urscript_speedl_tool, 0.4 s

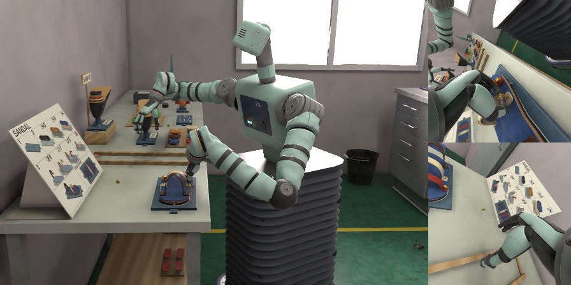R -252 396 1609, 0 100 0, -70 0 -71, 71, tips 13 -3 104, 18 81 105, 3 81 106. L -83 508 1340, -34 94 0, 1 0 -100, 3, tips 15 -27 90, 15 -48 92, 5 -37 58. Base. Camera 548, 0 27 96, 100 -1 0

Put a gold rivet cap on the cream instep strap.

speedl(in_tool([0.000, 0.000, 0.000, 0.00, 0.00, 0.00]), a=5) # right
rq_move(32) # right
set_thumb([0.000, 0.000, 0.000]) # right
set_index([0.000, 0.000, 0.000]) # right
set_middle([0.000, 0.000, 0.000]) # right
speedl(in_tool([0.005, 0.002, 0.020, 0.00, 0.00, 0.00]), a=5) # left
rq_move(255) # left
set_thumb([0.000, 0.000, 0.000]) # left
set_index([0.000, 0.000, 0.000]) # left
set_middle([0.000, 0.000, 0.000]) # left
set_base([0.000, 0.000, 0.000])
